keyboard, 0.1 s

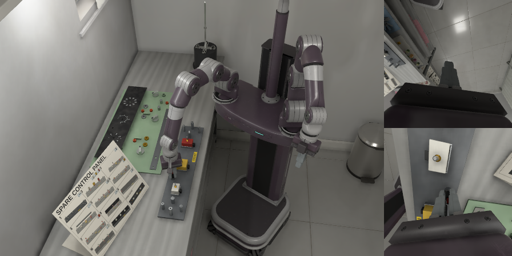R -140 1442 1185, 0 100 0, -98 0 -20, 11. L 385 1166 1000, -14 98 -16, 78 0 -63, 0. Base. Camera 2309, -2 69 72, 100 3 0

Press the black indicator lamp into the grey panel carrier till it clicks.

R> x11
